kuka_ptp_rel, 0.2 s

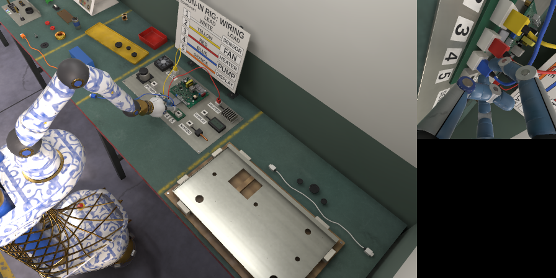R joints 18 41 7 118 -16 -30 2, 641 -79 865, 77 2 -63, 63 0 77, 23, tips 0 28 103, 15 3 147, -14 2 146. Torso joints 523. Base. Camera 86 -948 2118, 37 41 -83, 74 -67 0

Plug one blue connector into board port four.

PTP_REL {A1 0.04, A2 1.53, A3 -0.59, A4 2.14, A5 0.53, A6 -7.86, A7 -1.29}
GRIP(8.1)
